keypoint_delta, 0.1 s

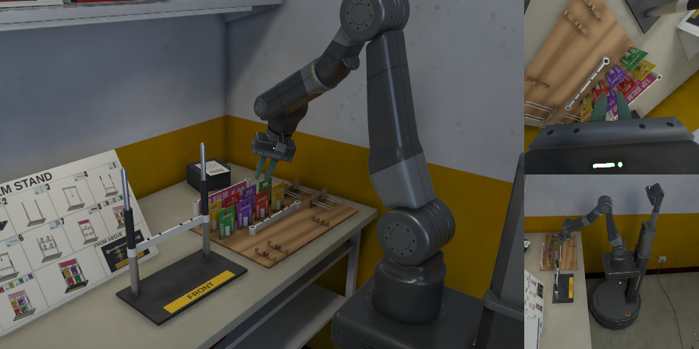R 7 527 1262, -29 94 19, -95 -27 -15, 17. Base. Camera 708, 0 38 92, 100 -1 0

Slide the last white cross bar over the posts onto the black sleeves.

R503511516516504492514507504 B500500500
